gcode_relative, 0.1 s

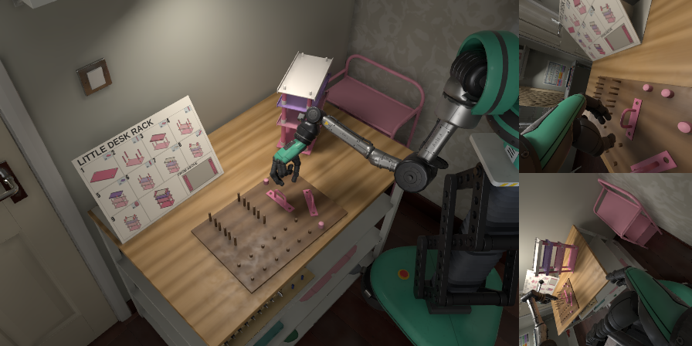R 306 -51 255, -49 86 -13, 64 26 -72, 96, tips 15 -12 123, 21 106 124, 4 106 125, -13 107 122, -28 104 102. L 76 647 110, -42 -10 -90, 22 -98 1, 25, tips 15 -27 124, 23 -67 125, 6 -67 125, -10 -40 66, -21 -39 59. Base. Camera -848 728 1152, 68 0 -74, 0 -100 -1

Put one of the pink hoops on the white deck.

T2 G91 G1 X-3.5 Y5.4 Z-1.2 A1.3 B-2.2 C3.3 S25.9
